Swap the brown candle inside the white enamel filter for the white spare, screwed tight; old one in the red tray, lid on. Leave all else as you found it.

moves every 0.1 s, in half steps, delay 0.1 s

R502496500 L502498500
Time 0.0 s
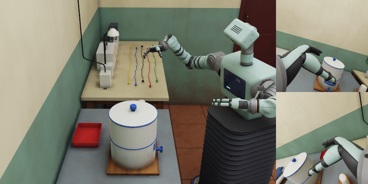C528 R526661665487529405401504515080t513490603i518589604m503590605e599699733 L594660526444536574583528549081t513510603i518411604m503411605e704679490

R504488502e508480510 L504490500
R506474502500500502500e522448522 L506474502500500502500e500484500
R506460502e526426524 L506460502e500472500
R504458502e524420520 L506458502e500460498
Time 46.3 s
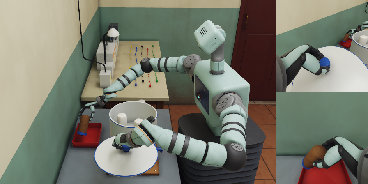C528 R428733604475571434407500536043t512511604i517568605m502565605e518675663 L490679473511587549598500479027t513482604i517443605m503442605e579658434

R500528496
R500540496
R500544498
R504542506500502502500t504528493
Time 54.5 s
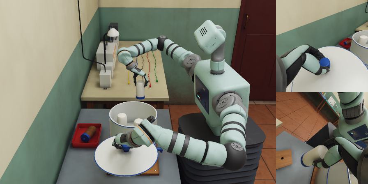C528 R506692638499600500598501480044t513512605i518569605m504569605e537646684 L490679474511587549598500479027t513482604i517443605m503442605e578658434

R495412438500450498500e443446441 Le494506502
R497416436500450500500e455422433
R497420432500450500500e465410425
R497424426500448500500e473404412
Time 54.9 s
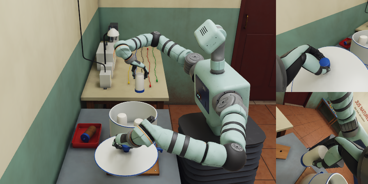C528 R505676626500600500599500514044t513512605i518569605m504569605e529635674 L490679474511587549598500479027t513482604i517443605m503442605e578659434

R499438416498446500500e478406400
R500450408498446500500t504528493i498480496e486412390
R502464404498446502500e492424384
R504478400498448502500e500438380
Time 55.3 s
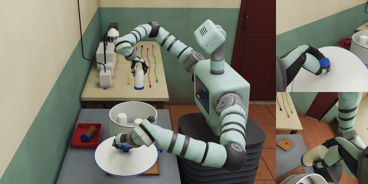C528 R504662605501600500582499557044t514512605i518569605m503569605e524611646 L490679473511587549598500479027t513482604i517443605m503442605e578659434

R504490400498448502500e502454382
R504504406498444502500e498478392
R503528424498438500500
R503552446498434500500t500528493
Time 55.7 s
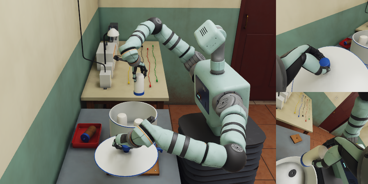C528 R504663583501600501552499585044t515512605i517569605m503568605e524605623 L490679473511586549598500479027t513482604i517443605m503442605e578659434

R504566472498438500500
R504572492498444500500
R504574500496448500500
R502572502498450500500
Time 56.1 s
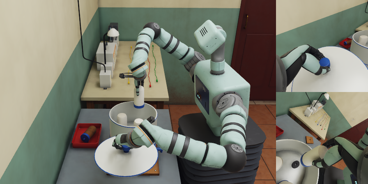C528 R504676577501600501513499599044t514512605i517569605m503568605e520609619 L490679473511586549598500479027t513482604i517443605m503442605e578659434

R502570502498452500500
R504564502498456500500
R504546504498468502500
R504528504498480502500
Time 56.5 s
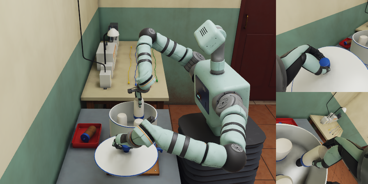C528 R504694577501600500474500597044t514512605i517569605m503568605e515617619 L490679473511586549598500479027t513482604i517443605m503442605e578659434

R502510504500490500500
R502500504t500528493i500481497
hold
hold
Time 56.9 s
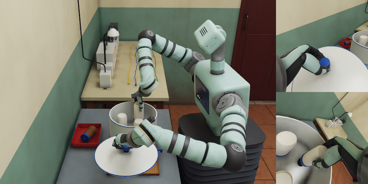C528 R504697577500600500467500595044t514512605i517569605m503568605e515618619 L490679473511586549598500479027t513482604i517443605m503442605e578659434

hold
hold
R502496504
R500496506
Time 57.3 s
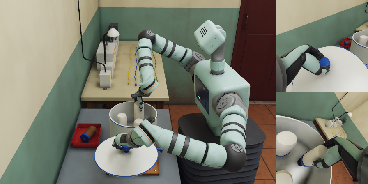C528 R504697577501600500468500595044t513512605i517569605m503568605e515618619 L490679473511586549598500479027t513482604i517443605m503442605e578659434

hold
hold
hold
Re504494494
Re518472482
